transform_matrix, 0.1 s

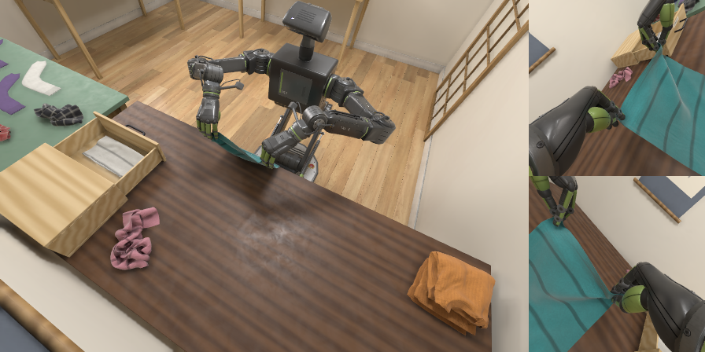R 580 -119 215, 22 10 -97, 88 41 24, 0, tips 11 43 123, 21 47 125, 3 50 127, -12 47 122, -27 49 109. L 580 109 216, 20 -15 -97, -76 61 -25, 0, tips 13 -57 121, 22 -51 126, 3 -46 125, -13 -47 122, -28 -49 109. Base. Camera 1057 329 886, -51 -24 -83, -49 87 5
right matrix: -0.424 0.879 0.220 0.580 0.906 0.411 0.103 -0.119 0.000 0.243 -0.970 0.215; gripper: 0.000; thumb: 0.011 0.043 0.123; index: 0.021 0.047 0.125; middle: 0.003 0.050 0.127; ring: -0.012 0.047 0.122; little: -0.027 0.049 0.109
left matrix: -0.624 -0.756 0.197 0.580 -0.781 0.606 -0.149 0.109 -0.006 -0.247 -0.969 0.216; gripper: 0.000; thumb: 0.013 -0.057 0.121; index: 0.022 -0.051 0.126; middle: 0.003 -0.046 0.125; ring: -0.013 -0.047 0.122; little: -0.028 -0.049 0.109
base: 0.000 0.000 0.000

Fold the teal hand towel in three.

right matrix: -0.424 0.873 0.240 0.597 0.906 0.410 0.109 -0.119 -0.003 0.263 -0.965 0.201; thumb: 0.021 0.082 0.099; index: 0.018 0.024 0.112; middle: 0.006 0.034 0.118; ring: -0.012 0.047 0.121
left matrix: -0.620 -0.757 0.209 0.597 -0.785 0.598 -0.163 0.109 -0.001 -0.265 -0.964 0.202; thumb: 0.021 -0.088 0.100; index: 0.019 -0.025 0.113; middle: 0.006 -0.036 0.118; little: -0.028 -0.050 0.109
